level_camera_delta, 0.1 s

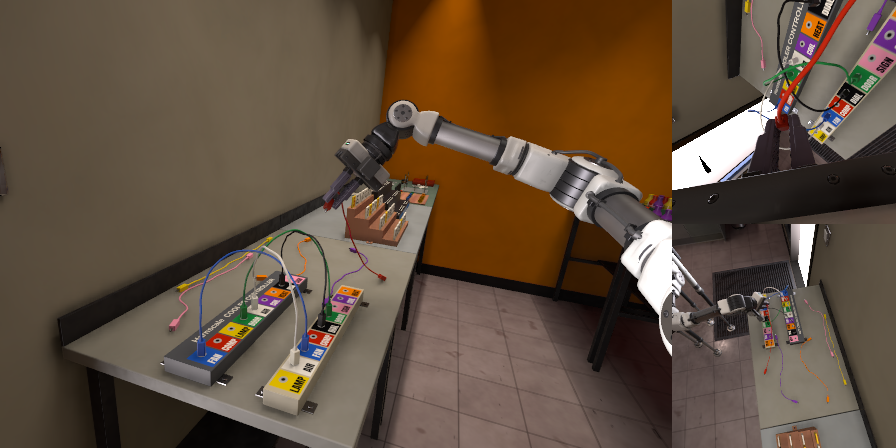R 5 156 733, -60 78 -20, 74 63 24, 12. Base. Camera 449, 2 27 96, 100 -8 0

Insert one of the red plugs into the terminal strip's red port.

R481507465518490504497 B500500500
